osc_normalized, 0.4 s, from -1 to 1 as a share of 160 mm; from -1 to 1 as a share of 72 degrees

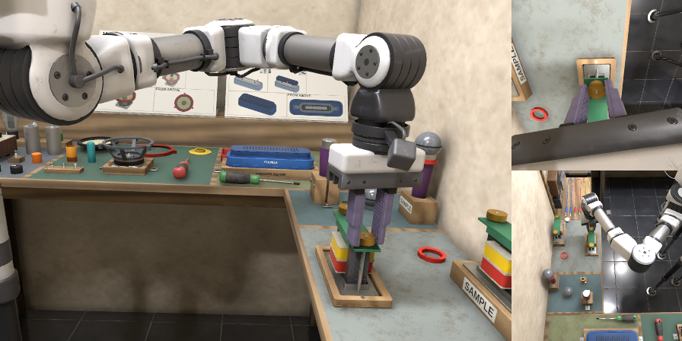R 628 -143 97, 0 0 -100, -100 10 0, 25. Base. Camera 316 -563 329, 32 90 -29, 94 -32 5

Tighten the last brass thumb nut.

[0.000, 0.000, 0.000, 0.003, 0.002, -0.671, 1.00, 0.000, 0.000, 0.000]
